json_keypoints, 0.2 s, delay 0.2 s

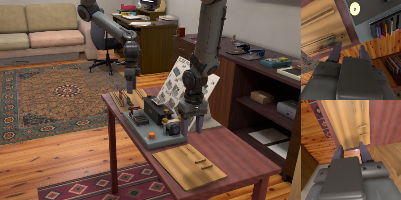R 129 -421 172, 0 0 -100, 99 -17 0, 50. L 190 140 146, -1 0 -100, -71 -71 1, 56. Base. Camera -540 -1175 718, 50 77 -39, 84 -54 1
{"right": {"points": [129.3, -420.1, 292.1, 94.6, -414.5, 172.1, 164.0, -426.7, 172.2]}, "left": {"points": [190.8, 140.8, 266.0, 162.6, 113.4, 146.4, 216.5, 167.4, 145.6]}, "base": [0.0, 0.0, 0.000]}

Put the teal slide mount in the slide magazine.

{"right": {"points": [128.9, -420.1, 292.2, 94.3, -414.7, 172.1, 163.8, -426.9, 172.3]}, "left": {"points": [203.9, 186.8, 246.9, 185.3, 152.6, 127.2, 221.6, 219.7, 126.7]}, "base": [0.0, -0.1, 0.000]}
